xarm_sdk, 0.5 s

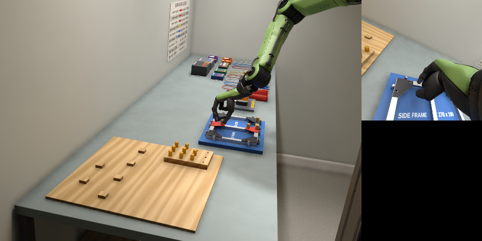R 175 -577 85, 7 -4 -100, 17 -98 6, 16, tips 15 32 125, 24 62 126, 6 62 126, -10 40 66. Base. Camera 1280 227 592, -69 -63 -36, -70 72 7
arm.set_servo_cartesian([175.0, -576.9, 84.9, 176.8, -3.4, 9.8])
arm.set_gripper_position(137)
arm.move_thumb(14.8, 31.5, 124.6)
arm.move_index(23.7, 62.2, 125.6)
arm.move_middle(6.2, 61.8, 125.5)
arm.move_ring(-10.0, 40.1, 65.6)
base.move(0.0, 0.0, 0.0)

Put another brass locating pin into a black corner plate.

arm.set_servo_cartesian([263.7, -555.7, 86.1, 174.2, -3.3, 14.5])
arm.set_gripper_position(140)
arm.move_thumb(14.9, 31.6, 124.6)
arm.move_index(24.4, 62.2, 125.3)
arm.move_middle(6.1, 61.8, 125.5)
arm.move_ring(-10.0, 40.1, 65.7)
